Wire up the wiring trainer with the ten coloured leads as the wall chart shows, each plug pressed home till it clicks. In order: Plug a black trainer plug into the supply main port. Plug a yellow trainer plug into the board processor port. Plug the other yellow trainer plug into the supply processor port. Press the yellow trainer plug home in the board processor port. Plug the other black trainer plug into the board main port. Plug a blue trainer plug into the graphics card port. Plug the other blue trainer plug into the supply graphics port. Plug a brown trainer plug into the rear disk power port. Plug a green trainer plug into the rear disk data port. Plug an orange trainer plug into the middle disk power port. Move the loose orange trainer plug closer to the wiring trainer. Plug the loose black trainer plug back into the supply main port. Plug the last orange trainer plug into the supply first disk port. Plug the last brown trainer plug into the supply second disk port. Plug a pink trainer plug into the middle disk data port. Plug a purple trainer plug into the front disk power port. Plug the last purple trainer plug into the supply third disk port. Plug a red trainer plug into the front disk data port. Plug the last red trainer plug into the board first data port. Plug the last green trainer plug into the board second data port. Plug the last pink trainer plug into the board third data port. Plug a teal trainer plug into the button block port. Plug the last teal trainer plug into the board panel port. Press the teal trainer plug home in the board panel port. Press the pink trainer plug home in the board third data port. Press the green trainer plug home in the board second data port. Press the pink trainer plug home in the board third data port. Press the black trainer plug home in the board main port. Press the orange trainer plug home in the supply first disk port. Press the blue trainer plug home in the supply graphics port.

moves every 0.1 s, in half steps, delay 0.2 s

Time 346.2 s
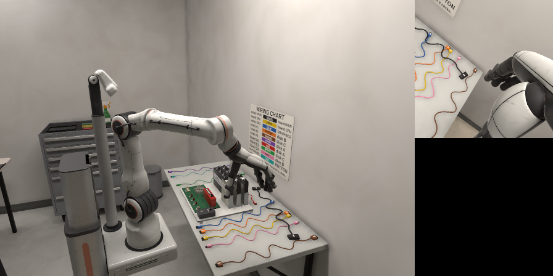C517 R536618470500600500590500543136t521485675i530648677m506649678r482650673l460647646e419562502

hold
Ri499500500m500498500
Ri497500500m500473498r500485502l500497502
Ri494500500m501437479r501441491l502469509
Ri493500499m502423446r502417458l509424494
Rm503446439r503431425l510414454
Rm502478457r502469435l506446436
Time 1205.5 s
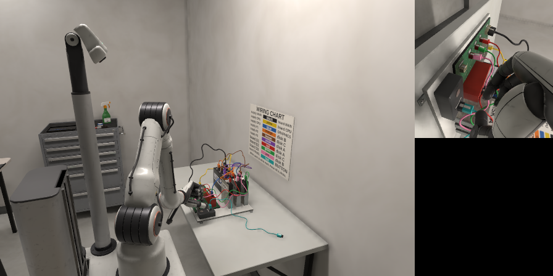C517 R496680551583546531465499594010t525544655i525589657m508561604r486558591l469556581e454547472

R505478497503502502500t499497500i499504500
R509458495508504506500l501500502
R515440494515510517500t500498500l501499501
R522436492517514526500l501499501
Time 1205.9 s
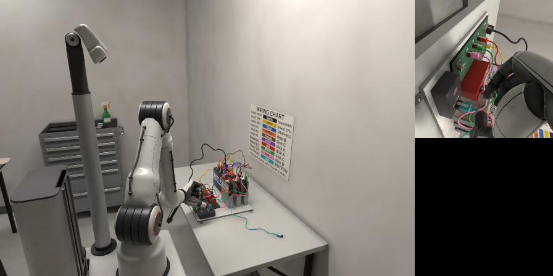C517 R497677551583547531466497594014t524542655i525593657m509562605r486557593l469556583e454546470

R529440490518516535500
R533448488519520541500
R536454487519522543500
R537458489518522545500
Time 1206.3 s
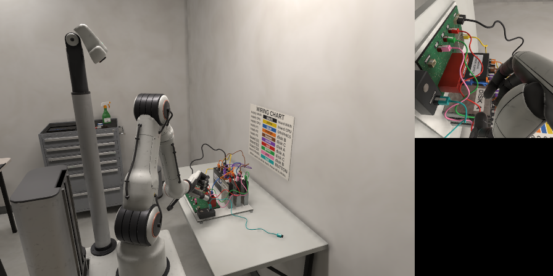C517 R502665549574560530479479595016t524540655i524593657m509562605r486557594l470555585e455538456

R536464487516522544500
R535466485515524542500
R535470485512526543500
R535472485512526543500
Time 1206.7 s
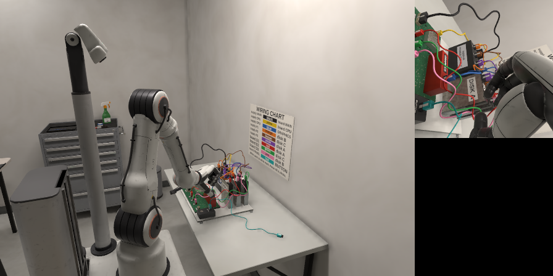C517 R508659547558577528501466594016t524540655i524593657m509562605r486557594l470555585e456533443

R536474483512528543500
R536476480509528543500
R535478482506528541500
R535478482505530539500
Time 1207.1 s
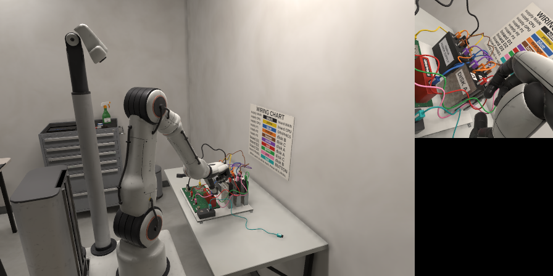C517 R515653544532591526535463586016t524540655i524593657m509562605r486557594l470555585e455531434

R535480479505534539500
R533482478504534537500
R528486481502526527500
R518492487500514516500
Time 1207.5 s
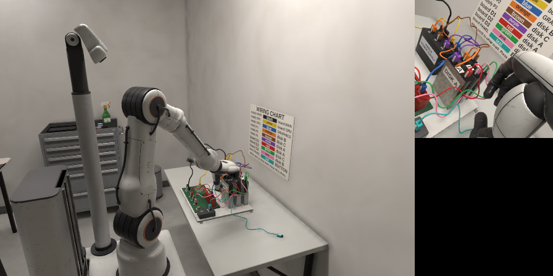C517 R521650540508597525564476573016t524540655i524593657m509562605r486557594l470555585e455530431

R509498492499506507500
hold
hold
hold
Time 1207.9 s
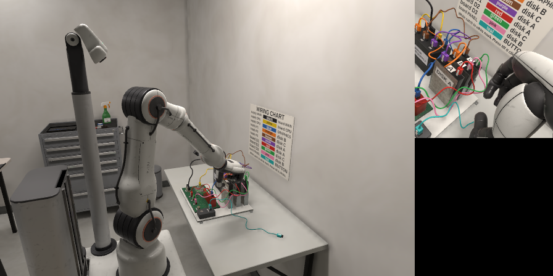C517 R523648539499597525573483567016t524540655i524593657m509562605r486557594l470555585e456530430

hold
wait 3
B500507500
B500520500
B500530500
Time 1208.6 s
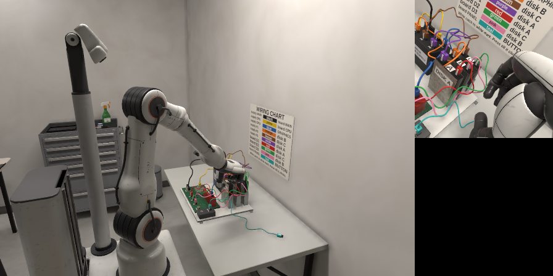C517 R524648538499597525573483567016t524540655i524593657m509562605r486557594l470555585e456530430

B500530500
B501518499
hold
hold
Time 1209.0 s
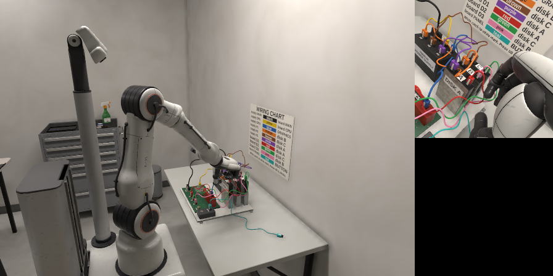C517 R519649550500597524573484567016t524540655i524593657m509562605r486557594l470555585e452530440

hold
hold
hold
hold
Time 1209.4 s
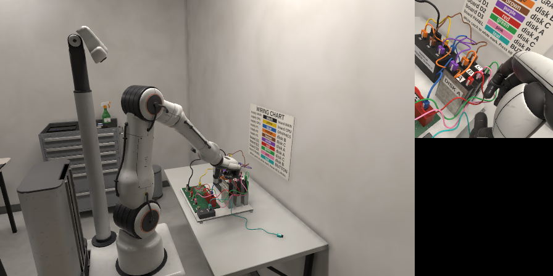C517 R520648549500597525573483566016t524540655i524593657m509562605r486557594l470555585e452530441

hold
R514494488500510513500
R530490478499520527500
R538488474498528534500
R540488473497530536500
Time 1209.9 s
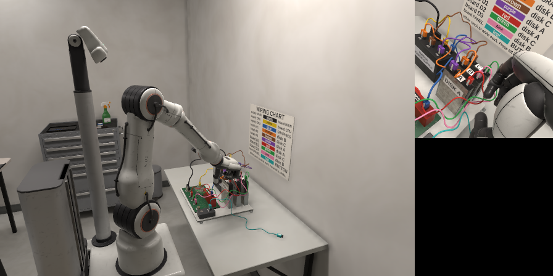C517 R521648548497597524575486564016t524540655i524593657m509562605r486557594l470555585e452530441

R540490473495534535500
R537492473495536535500
R536494475494538531500
R534496476492540527500
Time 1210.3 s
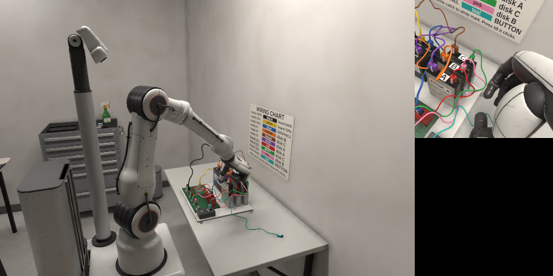C517 R528646544477594526588509546016t524540655i524593657m509562605r486557594l470555585e456531443

R533496478490540525500
R530498478489542524500
R530498478487542520500
R530500478486542517500
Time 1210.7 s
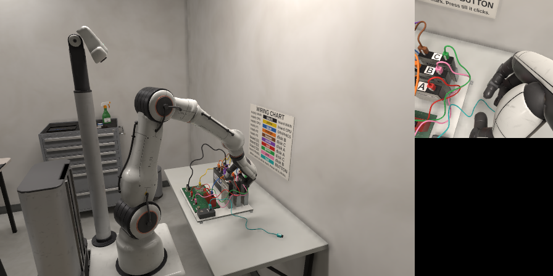C517 R535645539464588531593532517016t524540655i524593657m509562605r486557594l470555585e461532446

R532502479485544516500
R531506481484544513500
R529506482483544509500
R529508482481544508500
